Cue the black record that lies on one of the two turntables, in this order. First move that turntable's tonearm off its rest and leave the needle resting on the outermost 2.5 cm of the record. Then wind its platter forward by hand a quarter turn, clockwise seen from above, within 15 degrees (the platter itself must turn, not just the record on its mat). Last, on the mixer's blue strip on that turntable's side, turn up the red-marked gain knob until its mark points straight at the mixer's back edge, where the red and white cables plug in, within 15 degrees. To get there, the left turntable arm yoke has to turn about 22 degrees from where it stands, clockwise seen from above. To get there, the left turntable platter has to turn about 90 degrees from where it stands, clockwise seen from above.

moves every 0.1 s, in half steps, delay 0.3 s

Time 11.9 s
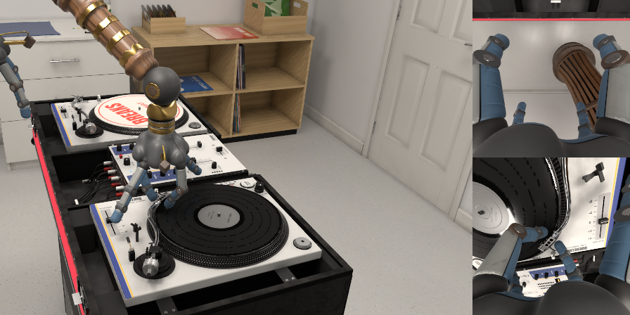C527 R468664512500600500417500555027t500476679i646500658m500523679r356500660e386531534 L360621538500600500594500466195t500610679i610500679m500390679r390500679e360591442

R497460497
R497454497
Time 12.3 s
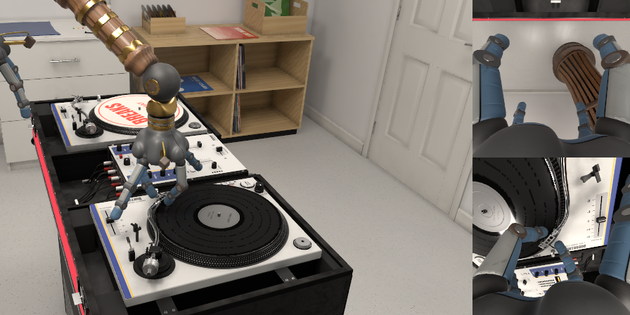C527 R468660512500600500417500555027t500476679i646500658m500523679r354500657e385529534 L360621538500600500594500466195t500610679i610500679m500390679r390500679e360591442

hold
hold
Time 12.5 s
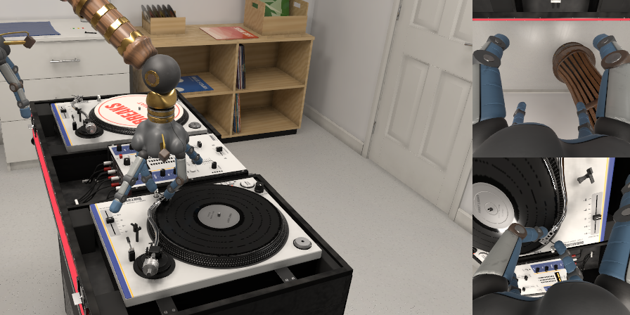C527 R468655512500600500417500555027t500476679i646500658m500523679r354500658e384526533 L360621538500600500594500466195t500610679i610500679m500390679r390500679e360591442

hold
R507498498499496498500t500498500m500502500
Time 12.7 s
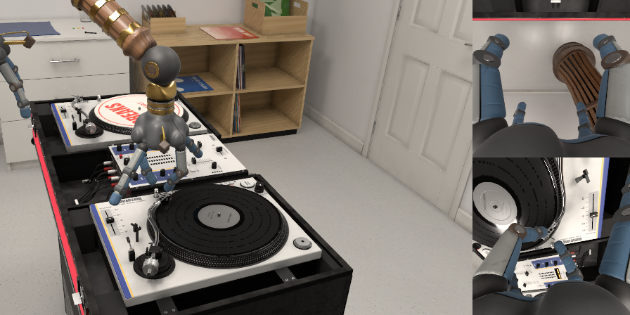C527 R468652512500600500417500555027t500476679i646500658m500523679r354500658e383523533 L360621538500600500594500466195t500610679i610500679m500390679r390500679e360591442

R518496494499492496500t500492500m500508500
R537496493500486494500t500487500m500513500e530506497
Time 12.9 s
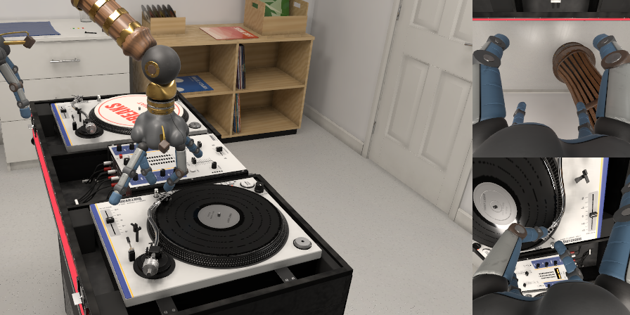C527 R468652512500600500417500555027t500476679i646500658m500523679r354500658e383523533 L360621538500600500594500466195t500610679i610500679m500390679r390500679e360591442

R556496491500480492500t500484500m500517500e538510497
R573494490501476490500t500482500m500519500
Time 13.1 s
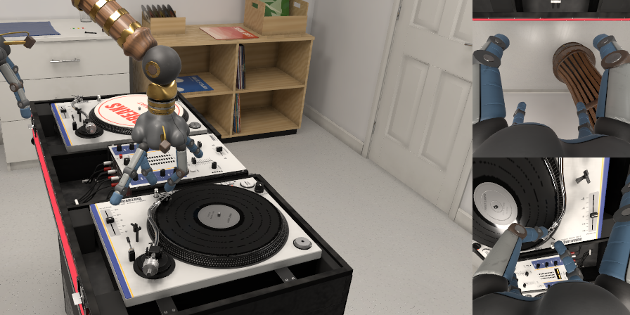C527 R469652512501600500416501554027t500476679i646500658m500523679r354500658e383524533 L360621538500600500594500466195t500610679i610500679m500390679r390500679e360591442

R582494488500472485500t500482500m500520500
R586494487500470485500t500482500m500520500
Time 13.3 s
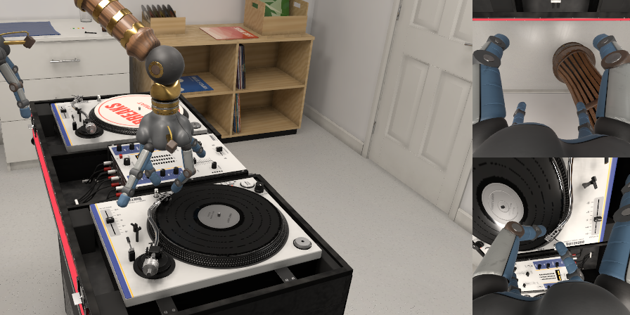C527 R473652511503600499413503550040t500470679i646500658m500529679r354500658e386524532 L360621538500600500594500466195t500610679i610500679m500390679r390500679e360591442

R586494487500468485500t500487500
R586492485500468484500
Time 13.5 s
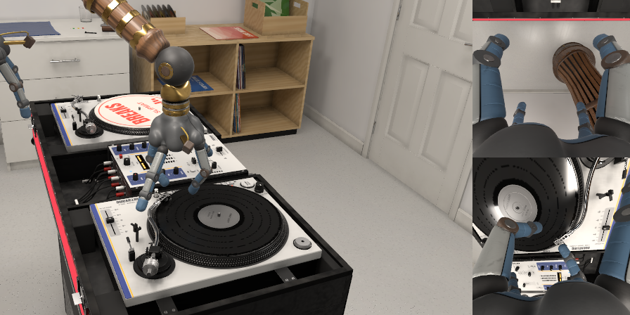C527 R481651510506600500409506541061t500459679i646500658m500539679r354500658e391525532 L360621538500600500594500466195t500610679i610500679m500390679r390500679e360591442

R586492485500470484500
R586494487500470484500
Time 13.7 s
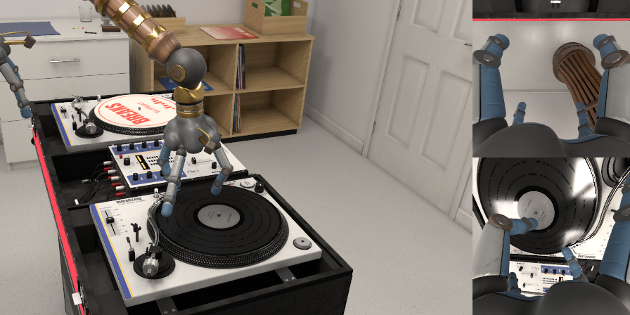C527 R491651509511599500405511530084t500448679i646500658m500551679r354500658e396528531 L361621538500600500594500466195t500610679i610500679m500390679r390500679e360591442

R588494487502468484500
R588494487502470484500
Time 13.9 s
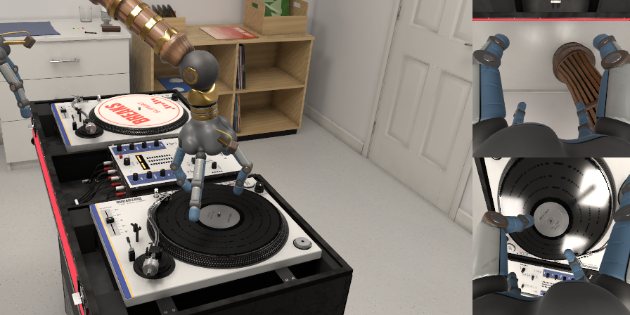C527 R499651508515599501403514521096t500442679i646500658m500558679r354500658e402529530 L360621538500600500594500466195t500610679i610500679m500390679r390500679e360591442

R588494485500470485500e562518476
R586494485500468485500
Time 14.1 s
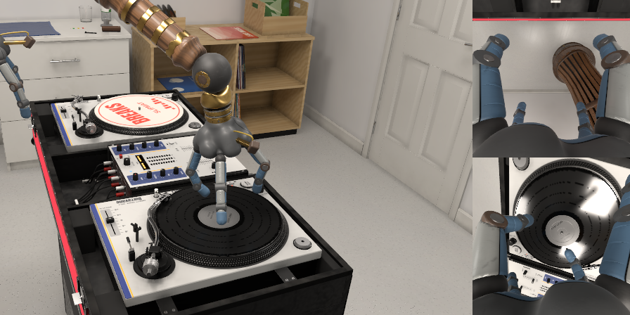C527 R512650506522598504403521507099t500440679i646500658m500559679r354500658e408531529 L360621538500600500594500466195t500610679i610500679m500390679r390500679e360591442

R586492485502468484500
R586492487502470484500
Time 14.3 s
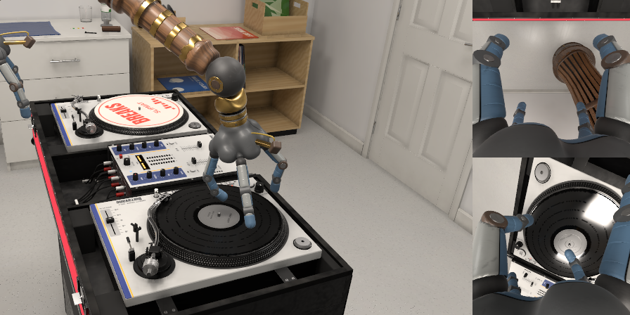C527 R522650505526596507404526495099t500440679i646500658m500559679r354500658e414533527 L360621538500600500594500466195t500610679i610500679m500390679r390500679e360591442

R584496486500470484500
R573510488501474486500
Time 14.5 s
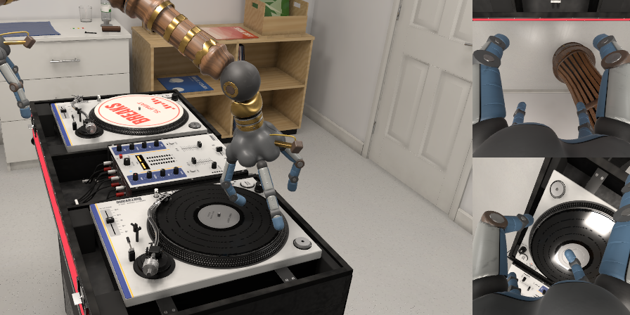C527 R530649504529595509406530486099t500440679i646500658m500559679r354500658e422535523 L360621538500600500594500466195t500610679i610500679m500390679r390500679e360592442

R556526491503480488500
R528542495502490492500
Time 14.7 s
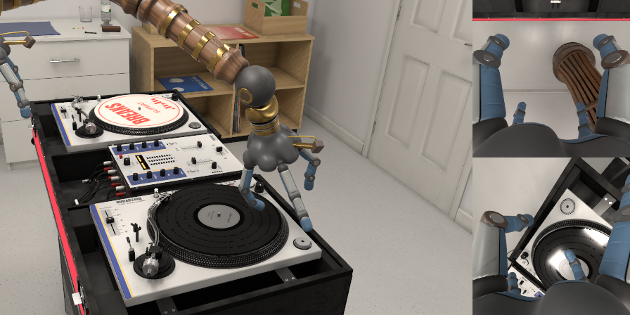C527 R540649503532594513410535474099t500440679i646500658m500559679r354500658e428537520 L360621538500600500594500466195t500610679i610500679m500390679r390500679e360591442

R504548499
R491540502500500498500
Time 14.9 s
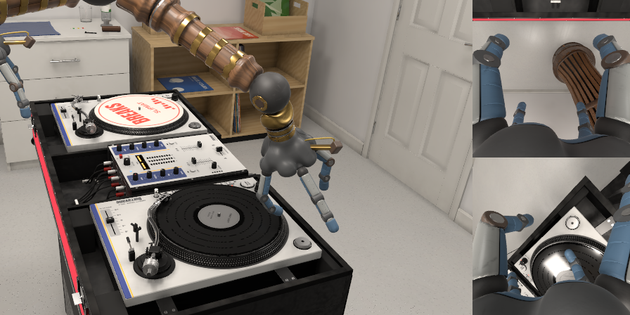C527 R551650501536592517416540462099t500440679i646500658m500559679r354500658e435541516 L360621538500600500594500466195t500610679i610500679m500390679r390500679e360591442

R489526501
R489518501
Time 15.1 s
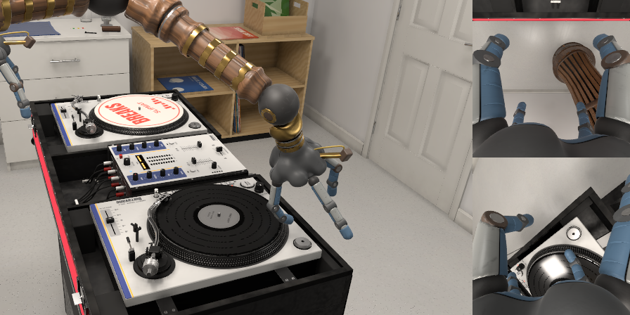C527 R556655501537591519419542459099t500440679i646500658m500559679r354500658e438545514 L361621538500600500594500466195t500610679i610500679m500390679r390500679e360591442

R492512500
R494508500m499503500
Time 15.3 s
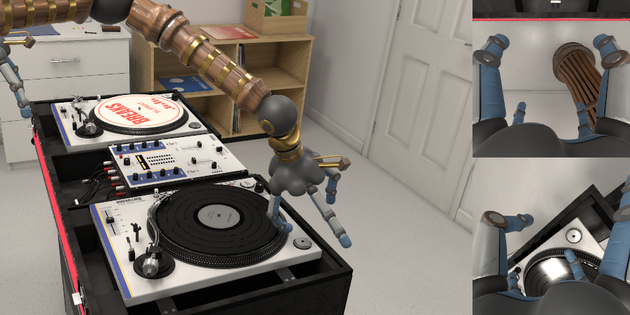C527 R555660501538591519419542459099t500440679i646500658m500559679r354500658e439548514 L360621538500600500594500466195t500610679i610500679m500390679r390500679e360592442

hold
Rm498507501
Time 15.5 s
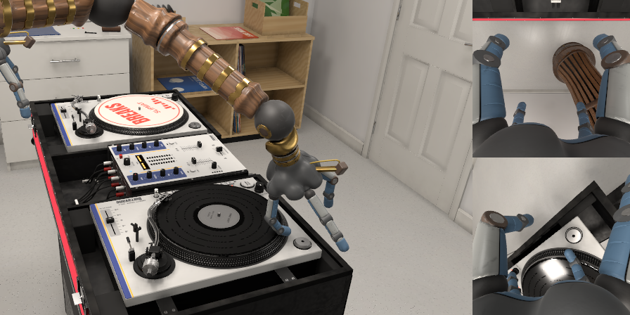C527 R555662501538591519419542459097t500440679i646500658m501557679r354500658e438550514 L360621538500600500594500466195t500610679i610500679m500390679r390500679e360592442

Rm497509501 L498500500
R494504499m497510502
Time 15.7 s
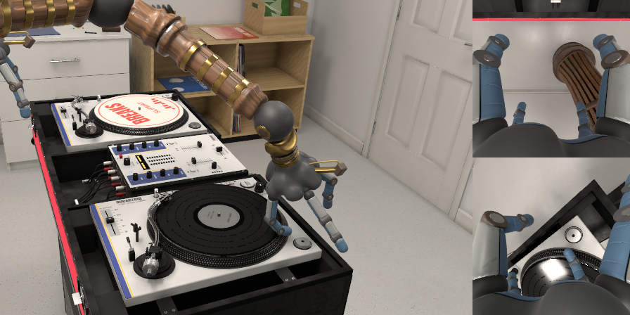C527 R554662501538591519419542459095t500440679i646500658m501555678r354500658e439550514 L360621538500600500594500466195t500610679i610500679m500390679r390500679e360591442

R494504492m497511502e503502497
R489504485m497512502e510500494
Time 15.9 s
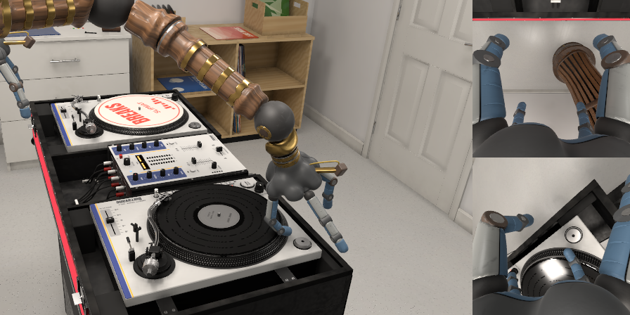C527 R554662501537591519419542458094t500440679i646500658m502554678r354500658e439550514 L360621538500600500594500466195t500610679i610500679m500390679r390500679e360592442

R483504471m496512501
R477504459m496512501
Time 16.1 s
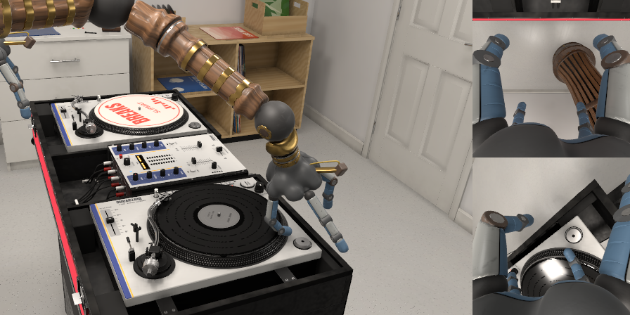C527 R554662501537591519419542458094t500440679i646500658m501554678r354500658e439550514 L360621538500600500594500466195t500610679i610500679m500390679r390500679e360592442

R469504451m496513501
R460504445m495512501
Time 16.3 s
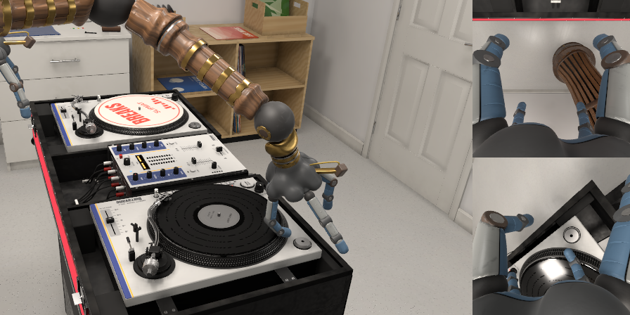C527 R554662499537591519419542458096t500440679i646500658m502556679r354500658e439549514 L360621538500600500594500466195t500610679i610500679m500390679r390500679e360591442

R452504445
R447504449
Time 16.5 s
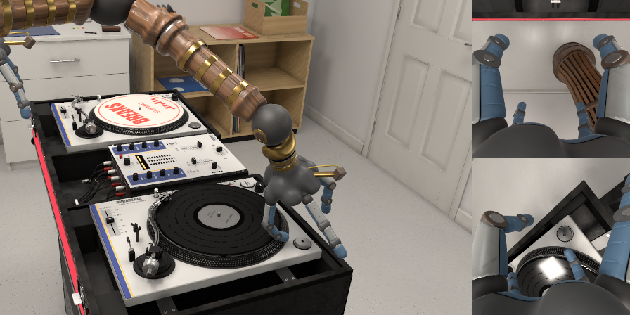C527 R552662495537591519419542458098t500440679i646500658m501558679r354500658e439548514 L360621538500600500594500466195t500610679i610500679m500390679r390500679e360592442

R441502454m494509501
R438502460m493508501e487494509
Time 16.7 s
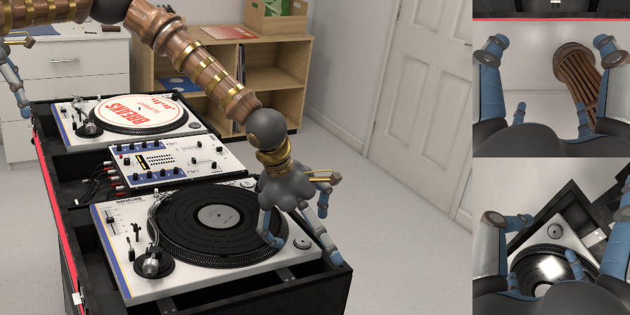C527 R550662490537591519419542458099t500440679i646500658m502559679r354500658e439548514 L360621538500600500594500466195t500610679i610500679m500390679r390500679e360592442

R437502465m492507501e485494511
R433502471m492506501e483496512
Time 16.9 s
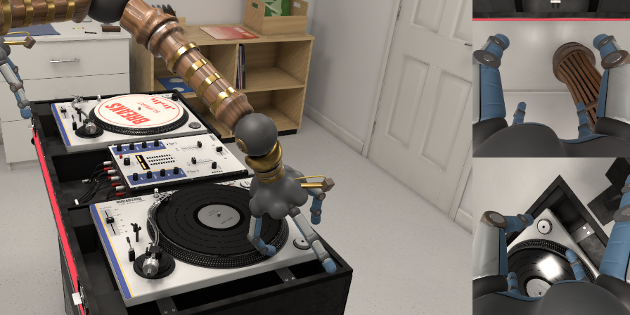C527 R545663484538591519420542458101t500440679i646500658m502561679r354500658e438547515 L361621538500600500594500466195t500610679i610500679m500390679r390500679e360592442

R429504478m491504501
R427502486m491503501
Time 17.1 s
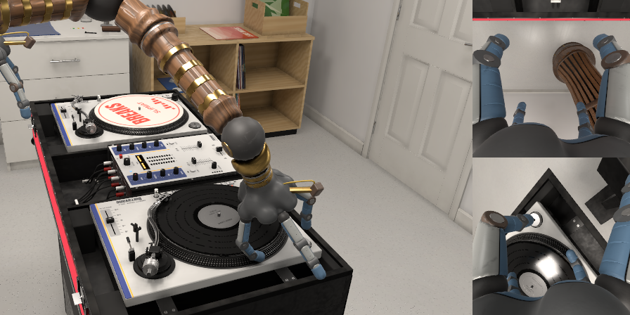C527 R538663477538590519420543458103t500440679i646500658m503563679r354500658e436547516 L360621538500600500594500467195t500610679i610500679m500390679r390500679e360591442

R426502492m490502501
R428502498m490500501e468494519
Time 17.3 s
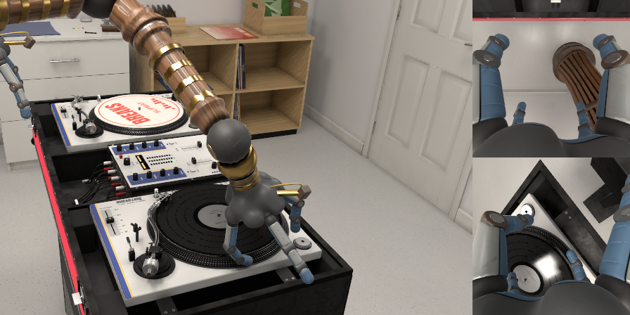C527 R531663474538591518420542458104t500440679i646500658m502564679r354500658e434546518 L360621538500600500594500466195t500610679i610500679m500390679r390500679e360591442

R435504504m490499500
R446504509m491497500
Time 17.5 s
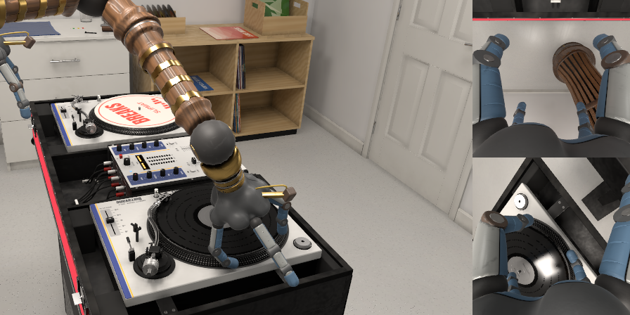C527 R523663471538591518420542458105t500440679i646500658m502565679r354500658e430546520 L360621538500600500594500466195t500610679i610500679m500390679r390500679e360591442

R460504511m491496500
R477502511m491495500
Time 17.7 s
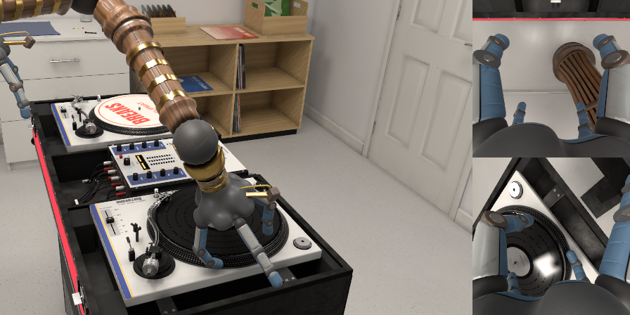C527 R516662470538591518420542458106t500440679i646500658m501566680r354500658e426545522 L360621538500600500594500466195t500610679i610500679m500390679r390500679e360591442

R490502508m491494499
R496502507m492493499
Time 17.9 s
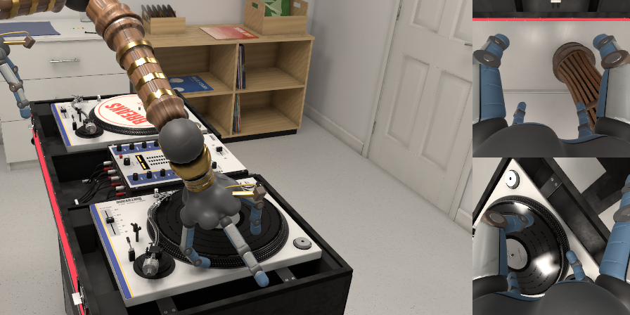C527 R511663470538591518420542458106t500440679i646500658m500566680r354500658e423545524 L360621538500600500594500466195t500610679i610500679m500390679r390500679e360591442

Rm492492499
Rm493491499
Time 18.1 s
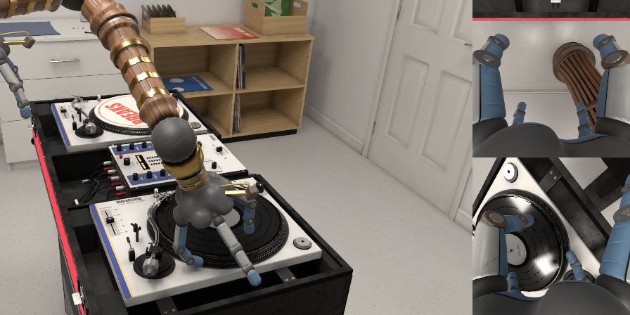C527 R507663471537591518420541457106t500440679i646500658m500565679r354500658e421545525 L360621538500600500594500466195t500610679i610500679m500390679r390500679e360591442

Rt500503500m496495500
R497492503t500509500m499492500
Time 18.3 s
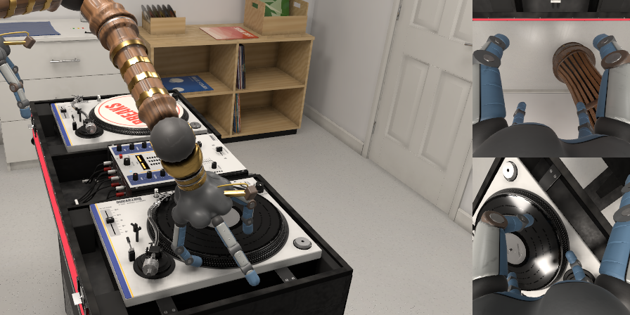C527 R507663471537591518419541457105t500440679i646500658m499565679r354500658e421545525 L360621538500600500594500466195t500610679i610500679m500390679r390500679e360591442

R498484500t500512500m500488500
R497476495t500513500m500488500e505478497
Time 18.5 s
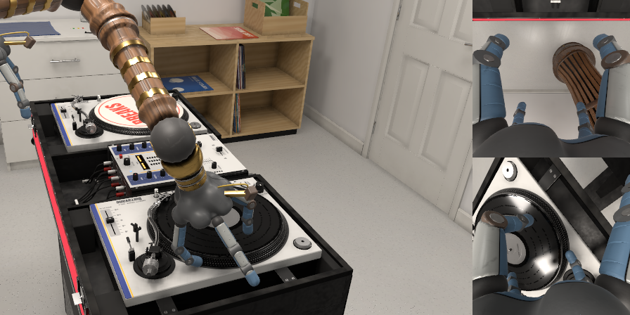C527 R507663471537591518419541457104t500440679i646500658m499564679r354500658e421545525 L361621538500600500594500466195t500610679i610500679m500390679r390500679e360591442

R495464495t500513500m501487500
R495442495t500513500m501488500
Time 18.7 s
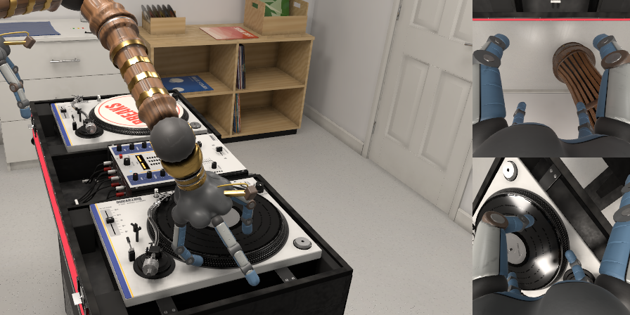C527 R507663471537591518419541457101t500442679i646500658m500562679r354500658e421545525 L360621538500600500594500466195t500610679i610500679m500390679r390500679e360591442

R491428504502504500500t500513500m500488500
R469444531503514505500t500513500m500487500e459432508 L494498499
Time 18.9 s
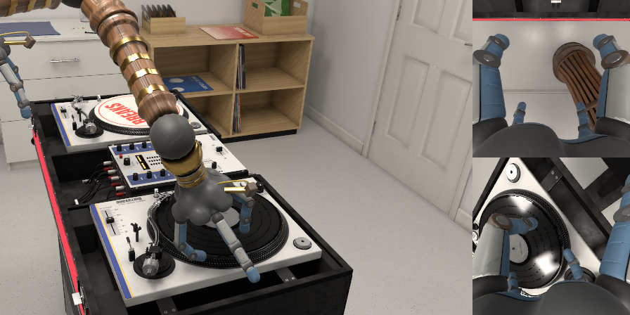C527 R507661471538591519420542458086t500450679i646500658m499555679r354500658e421542525 L360621538500600500594500467195t500610679i610500679m500390679r390500679e360591443

R449470561503524511500t500513500m500487500
R437490577505530514500t500506500m500487500
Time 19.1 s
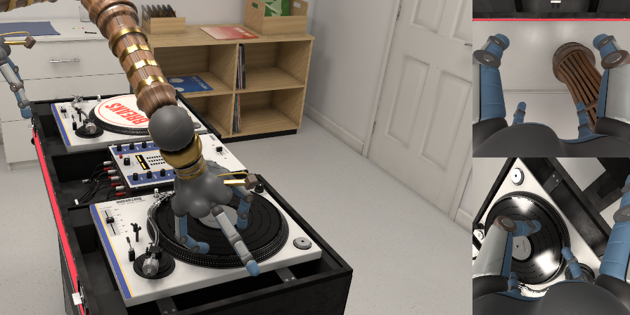C527 R507656471538591519419542459071t500458679i646500658m500549679r354500658e420538525 L361621538500600500594500467195t500610679i610500679m500390679r390500679e360592442

R434500582507532514500t500503499m500490499e418466521
R432504582507532514500t500505498i499500501m500494497r502500501e414488522
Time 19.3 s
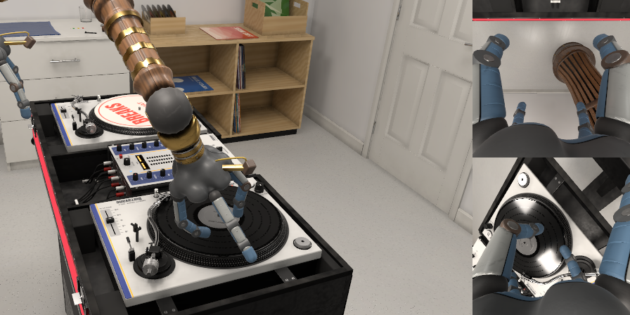C527 R504648473537591518417542463052t500468679i646500658m500540679r354500658e416530526 L361621538500600500594500466195t500610679i610500679m500390679r390500679e360592442

R434504582505532514500t500502500i500500499m500497500r500500499e408504522
R434506582507532514500t500501500i500500499m500499500r499500500e408514520
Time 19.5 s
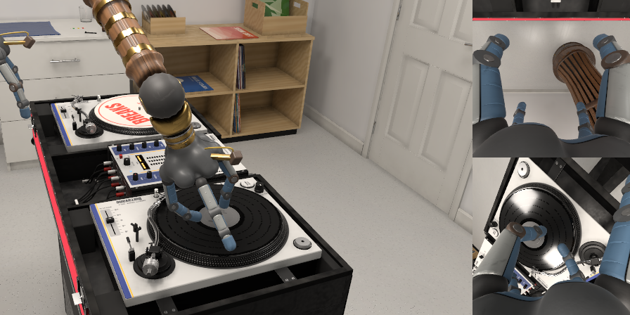C527 R497647482535592516411538474038t500475679i646500658m500532679r354500658e407523527 L360621538500600500594500466195t500610679i610500679m500390679r390500679e360592442

R432506580507532514500t500501499i498500501m500495499r501500501e418506512
R433504578507532514500t500500501i501500499m500499500r499500500e424504508
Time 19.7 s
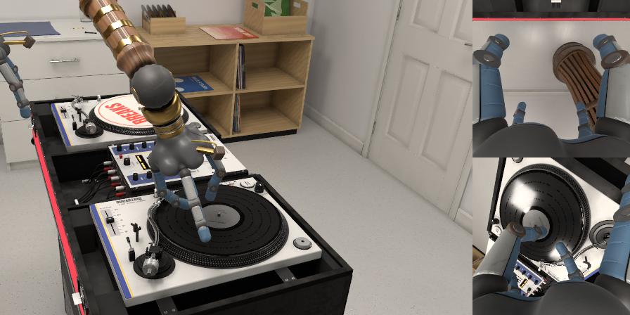C527 R490647491532594514407534486032t500475678i646500658m500527678r355500658e397522530 L360621538500600500594500466195t500610679i610500679m500390679r390500679e360591442

R432504580507532514500t500501500i501500500m500498500e429504505 L499498498
R432506580507532514500t500503499i499500501m500496498r503500502e438498501
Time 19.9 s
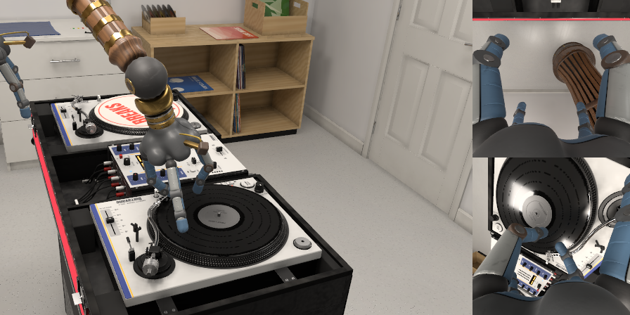C527 R483648501528595513404529499030t500477679i645500658m500526679r355500658e386523532 L360621538500600500594500466195t500610679i610500679m500390679r390500679e360591442

R434506580507532514500t500499500i501500500m500499501r501500500e438510501
R434504580507532514500r499500499e447510499
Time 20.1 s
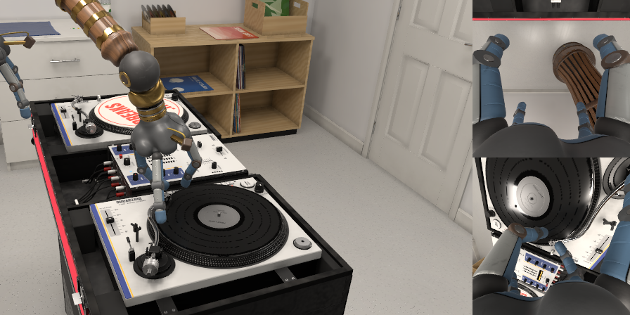C527 R475649509525596512404524512026t500478678i644500658m500524678r355500658e377522533 L360621538500600500594500466195t500610679i610500679m500390679r390500679e360592442

R432504582507532514500t500498501
R432504580507532514500r498500499
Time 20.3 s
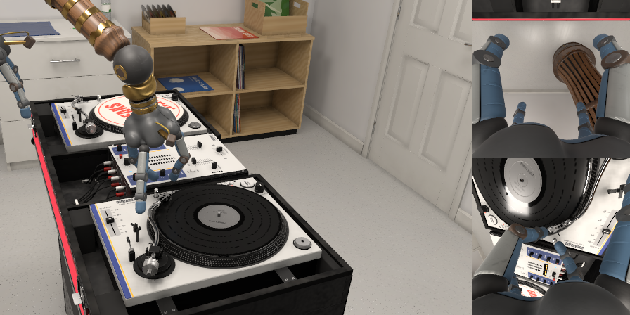C527 R469650516522597511404519521027t500477679i646500657m500524678r354500657e369522533 L360621538500600500594500466195t500610679i610500679m500390679r390500679e360591442

R436508574507532514500
R452520560505524512500e500492498
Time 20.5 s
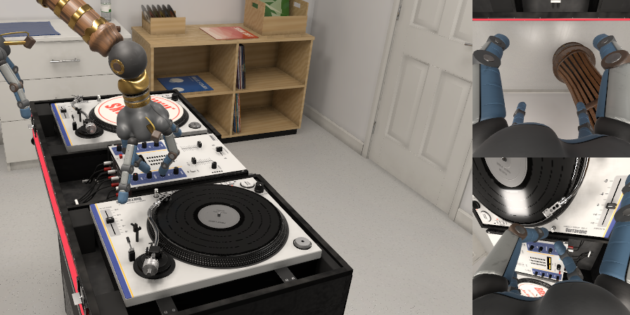C527 R460651528517598511408512537026t500477678i646500657m500523678r356500659e362523533 L360621538500600500594500466195t500610679i610500679m500390679r390500679e360592442

R469530542504514507500e520492501
R486530523503508503500e524502504
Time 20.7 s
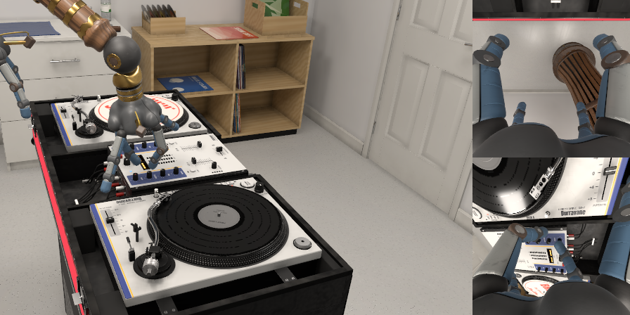C527 R455651535515598511411508545027t500477679i646500657m500523679r353500657e358521532 L360621538500600500594500466195t500610679i610500679m500390679r390500679e360591442

R496524509
R498512501
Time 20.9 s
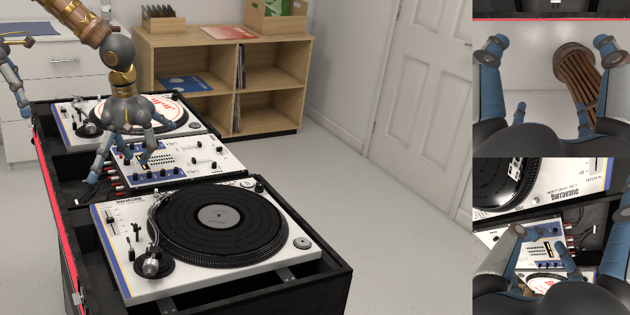C527 R447654544510599511418502557027t500477679i646500657m500523679r353500657e357520531 L360621538500600500594500466195t500610679i610500679m500390679r390500679e360592442

hold
hold
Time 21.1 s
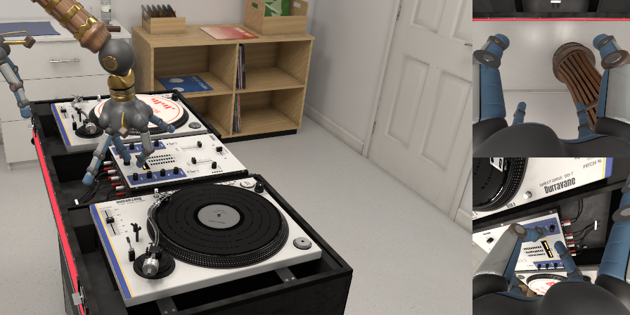C527 R446657547510599512420501560027t500477679i646500657m500523679r354500657e359520532 L361621538500600500594500466195t500610679i610500679m500390679r390500679e360591442

hold
R498508500e516504502
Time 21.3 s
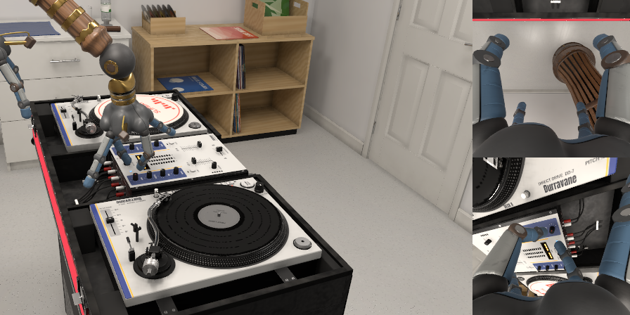C527 R446659548509599512420500560027t500477679i646500657m500523679r354500657e360521532 L361621538500600500594500466195t500610679i610500679m500390679r390500679e360591442

R498520501e522506503
R499530504500498500500e534506504
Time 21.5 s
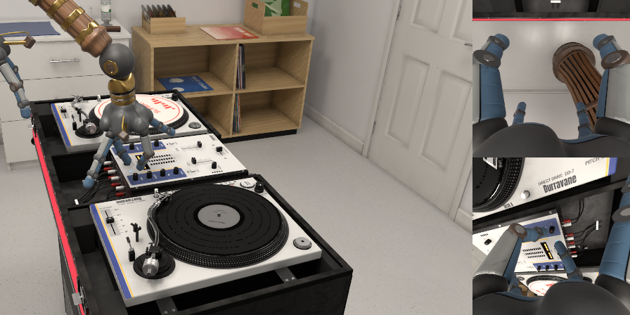C527 R446659547510599512420500560027t500477679i646500657m500523679r354500657e360521532 L360621538500600500594500466195t500610679i610500679m500390679r390500679e360591442

R499536506e542506505
R499530506e532512504
